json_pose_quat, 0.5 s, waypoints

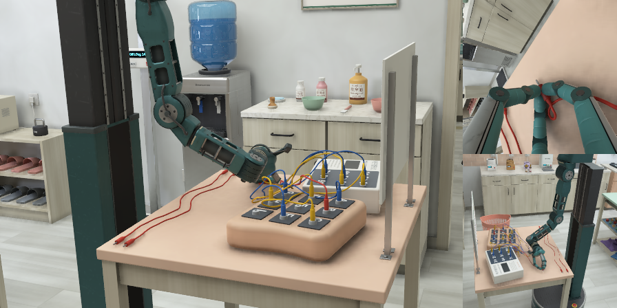R 284 266 16, -11 76 -64, 10 -63 -77, 5, tips 0 -8 148, 11 6 150, -11 6 150. Base. Camera 911 -1449 552, -39 89 -24, 92 39 -4
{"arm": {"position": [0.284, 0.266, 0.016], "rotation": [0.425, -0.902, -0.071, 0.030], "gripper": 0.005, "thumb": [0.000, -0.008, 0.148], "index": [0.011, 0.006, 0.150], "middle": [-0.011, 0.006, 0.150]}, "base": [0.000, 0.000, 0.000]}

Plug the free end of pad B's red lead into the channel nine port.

{"arm": {"position": [0.283, 0.268, 0.029], "rotation": [0.420, -0.904, -0.070, 0.032], "gripper": 0.000, "thumb": [0.000, -0.006, 0.148], "index": [0.003, 0.002, 0.146], "middle": [-0.003, 0.001, 0.147]}}
